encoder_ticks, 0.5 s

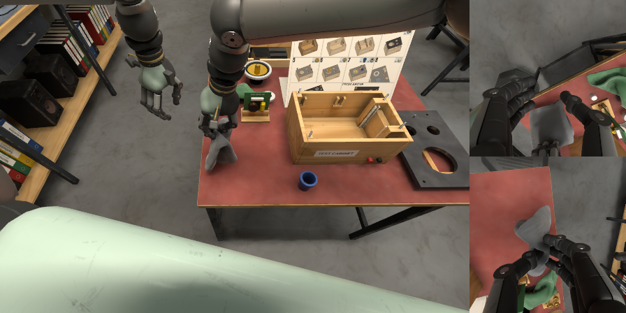R joints 115 -5 -110 88 -55 25 90, 469 157 958, -3 19 -98, -17 97 19, 7, tips 0 -16 145, 23 2 146, 0 8 147, -23 1 145. L joints 125 49 -125 107 -77 18 -57, 511 309 970, 0 1 -100, 94 -35 -1, 40, tips 0 30 145, 23 -28 146, 0 -28 146, -23 -28 147. Torso joints 691. Base. Camera 122 19 1403, 52 12 -85, 23 -97 0
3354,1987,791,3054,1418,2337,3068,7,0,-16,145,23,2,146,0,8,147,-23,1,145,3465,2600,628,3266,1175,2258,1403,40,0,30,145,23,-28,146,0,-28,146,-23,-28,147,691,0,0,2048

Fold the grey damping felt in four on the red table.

3280,2098,815,3128,1523,2262,3051,0,0,-9,142,23,0,145,0,3,145,-23,-1,145,3465,2600,628,3267,1175,2257,1403,40,0,30,145,23,-28,146,0,-28,146,-23,-28,146,691,0,0,2048
